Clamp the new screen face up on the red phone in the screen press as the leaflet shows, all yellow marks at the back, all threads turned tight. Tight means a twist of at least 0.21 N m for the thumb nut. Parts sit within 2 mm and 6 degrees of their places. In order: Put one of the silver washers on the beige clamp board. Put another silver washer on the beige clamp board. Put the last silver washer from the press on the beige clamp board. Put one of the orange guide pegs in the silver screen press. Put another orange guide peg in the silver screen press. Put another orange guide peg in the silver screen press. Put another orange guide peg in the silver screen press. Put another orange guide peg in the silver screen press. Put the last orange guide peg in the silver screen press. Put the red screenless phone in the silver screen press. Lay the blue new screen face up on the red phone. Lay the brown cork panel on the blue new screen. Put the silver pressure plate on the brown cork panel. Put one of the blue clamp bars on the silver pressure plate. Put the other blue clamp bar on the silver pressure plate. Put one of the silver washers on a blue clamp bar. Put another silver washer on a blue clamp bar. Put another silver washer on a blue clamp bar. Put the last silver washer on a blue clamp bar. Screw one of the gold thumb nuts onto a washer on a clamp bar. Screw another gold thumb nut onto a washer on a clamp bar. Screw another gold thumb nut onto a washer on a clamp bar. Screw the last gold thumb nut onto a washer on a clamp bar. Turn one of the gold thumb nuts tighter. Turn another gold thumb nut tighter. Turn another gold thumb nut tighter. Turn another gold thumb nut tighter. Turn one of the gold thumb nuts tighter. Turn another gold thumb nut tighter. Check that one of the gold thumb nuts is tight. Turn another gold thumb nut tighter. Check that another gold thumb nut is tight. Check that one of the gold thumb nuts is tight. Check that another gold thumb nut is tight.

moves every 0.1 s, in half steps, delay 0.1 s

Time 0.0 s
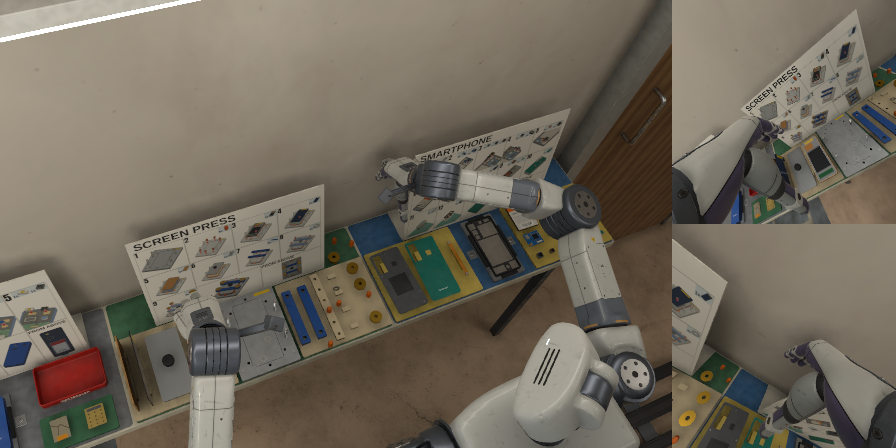C560 R559792436500600500461500592096t515488623i521606624m504606625r487607622l472604602e647772416 L470778348500600500539500408096t515512623i521394624m504394625r487393622l472396602e480779259

hold
R500496500 L500496500
R500488500e500488500 L500488500e500488500
R500476500e500476500 L500476500e500476500
R500464500e500462500 L500464500e500464500
R500454500e500456500 L500454500e500452498
R500442500e498446500 L500442500e502440498
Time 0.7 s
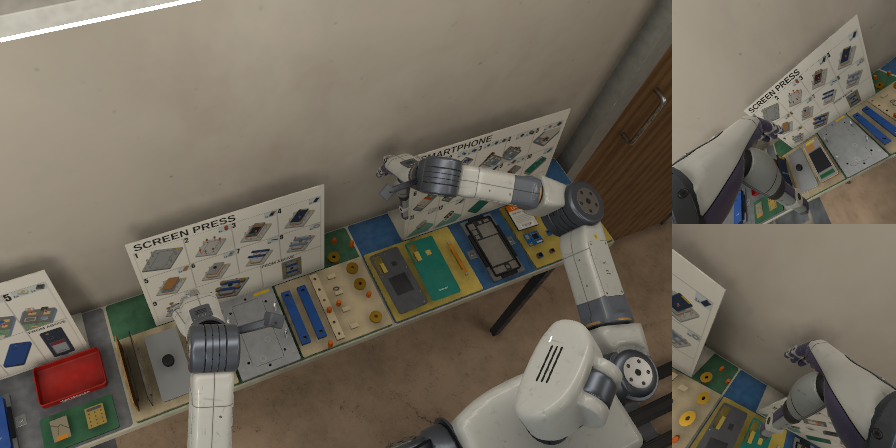C560 R559787436500600500461500592096t515488623i521606624m504606625r487607622l472604602e647765416 L470773348500600500539500408096t515512623i521394624m504394625r487393622l472396602e480772259

R500440500e498444498 L500440500e502438498
R500448500e500450500 L500448500e502448500
R500454500e500456500 L500454500e500456500
R500458500e500458500 L500458500e500460500
R500460500e500460500 L500460500e500460500
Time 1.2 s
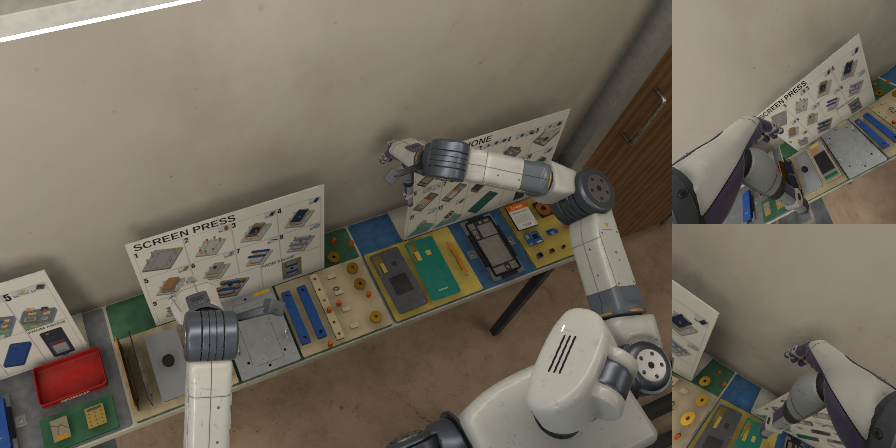C560 R559774436500600500461500592096t515488623i521606624m504606625r487607622l472604602e647753416 L470759348500600500539500408096t515512623i521394624m504394625r487393622l472396602e480759259

R500460500e500460500 L500460500e500460500
R500460500e500458500 L500458500e500458500
R500460500e500460500 L500460500e500460500
R500460500e500460500 L500460500e500460500
R500460500e500460500 L500462500e500462500
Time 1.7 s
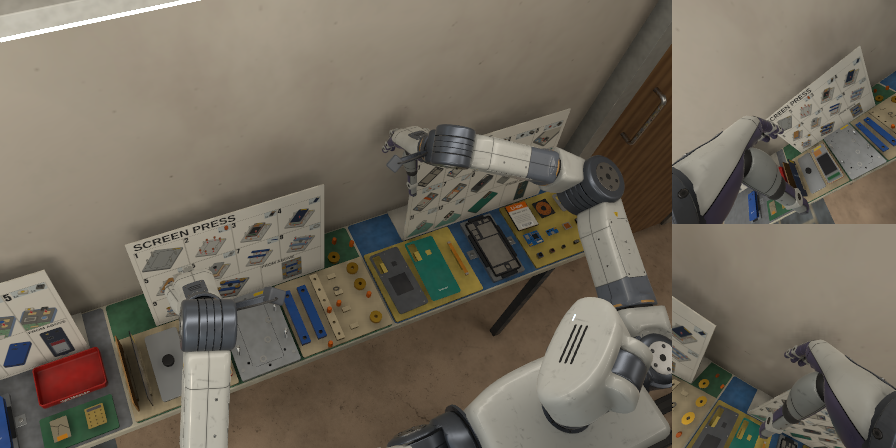C560 R559764436500600500461500592096t515488623i521606624m504606625r487607622l472604602e647744416 L470750348500600500539500408096t515512623i521394624m504394625r487393622l472396602e480749259

R500462500e500460500 L500462500e500462500
R500460500e500460500 L500460500e500460500
R500460500e500460500 L500460500e500460500
R500460500e500460500 L500460500e500460500
R500462500e500462500 L500462500e500462500
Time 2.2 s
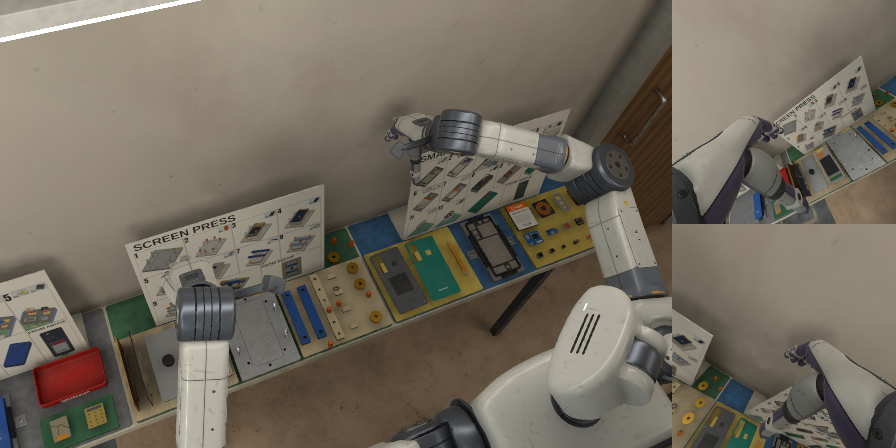C560 R559755436500600500461500592096t515488623i521606624m504606625r487607622l472604602e647734416 L470740348500600500539500408096t515512623i521394624m504394625r487393622l472396602e480740259

R500462500e500462500 L500462500e500462500
R500462500e500462500 L500462500e500462500
R500468500e502466502 L500468500e498470502
R500480500e504474503 L500480500e495484503
hold
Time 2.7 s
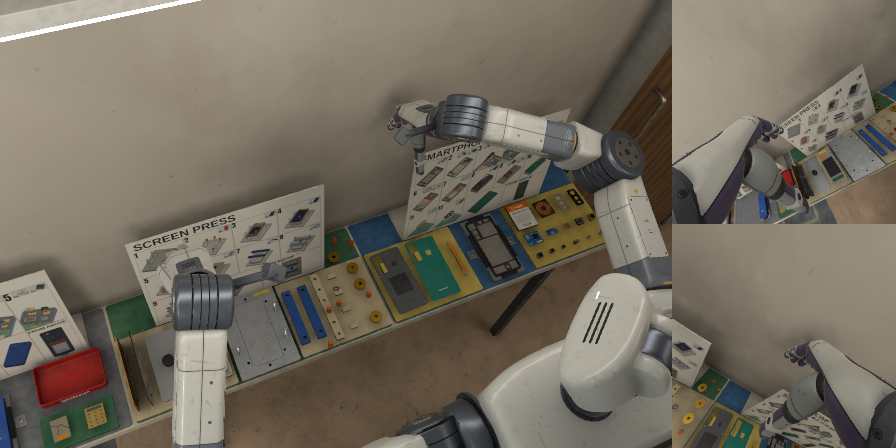C560 R559746436500600500461500592096t515488623i521606624m504606625r487607622l472604602e647725416 L470732348500600500539500408096t515512623i521394624m504394625r487393622l472396602e480732259

hold
hold
R500496500
hold
hold
